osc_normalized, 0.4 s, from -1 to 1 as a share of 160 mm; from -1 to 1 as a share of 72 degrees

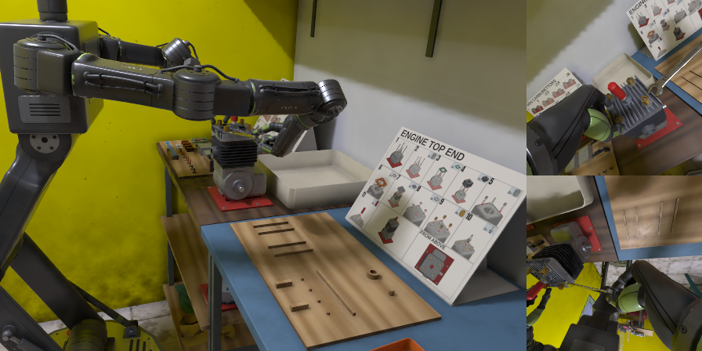R 498 -138 255, -76 65 -9, 3 -10 -99, 0, tips 16 39 124, 17 52 125, 6 46 62, -10 44 55, -22 42 50. L 428 105 241, 7 -5 -100, -99 -12 -7, 10, tips 15 -29 124, 15 -64 125, 6 -44 74, -10 -40 66, -22 -39 60. Base. Camera 311 -1201 559, 18 92 -35, 98 -18 4

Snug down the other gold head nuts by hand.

[0.000, 0.000, 0.000, 0.000, 0.000, 0.000, 1.00, 0.000, 0.000, 0.000, 0.000, 0.000, 0.000, 0.000, 0.000, 0.000, 0.000, 0.000, 0.000, 0.000, 0.000, 0.000, -0.003, -0.003, -0.008, 0.000, 0.000, 0.000, 0.79, 0.000, 0.000, 0.000, 0.000, 0.000, 0.000, 0.000, 0.000, 0.000, 0.000, 0.000, 0.000, 0.000, 0.000, 0.000, 0.000, 0.000, 0.000]
